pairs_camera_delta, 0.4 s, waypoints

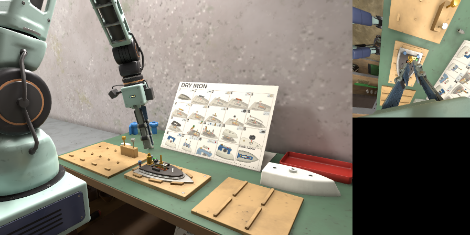R -91 74 790, 20 96 21, 9 -23 97, 16. Base. Camera 1204, -2 -97 -23

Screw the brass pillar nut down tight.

position x=+2 y=+7 z=+1 rotation rx=-3.7 ry=-37.4 rz=+0.1
